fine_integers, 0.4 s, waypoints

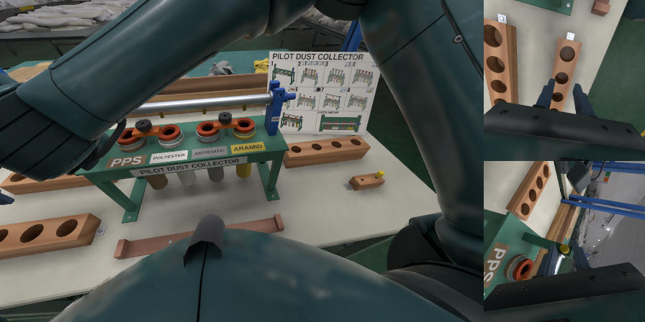R 389 257 299, 73 59 -34, -1 50 87, 30. L 316 430 163, 0 0 -100, -100 1 0, 36. Base. Head -10 48. Camera 107 -13 452, 66 -11 -75, -17 -99 0
38910,25674,29858,5124,20581,11911,2981,31569,42966,16303,22076,-22318,-9,3559,0,0,0,-1669,8421

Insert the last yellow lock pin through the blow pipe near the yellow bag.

37690,25672,29828,5120,20590,11915,3294,31582,42952,16325,22075,-22316,-10,3559,-3,11,1,-1669,8421
